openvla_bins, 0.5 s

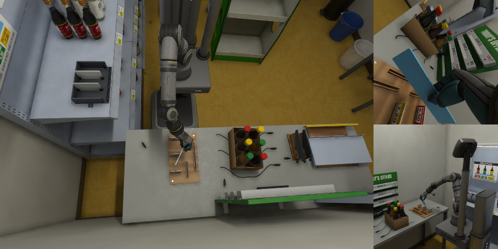R -13 108 974, -19 62 76, 89 43 -12, 0, tips 13 33 104, 18 45 106, 3 47 105. Base. Camera 1098, 9 -35 -93

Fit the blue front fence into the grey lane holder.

70 98 117 121 154 196 2 128 128 128 128 128 128 128 128 128 128 128 128
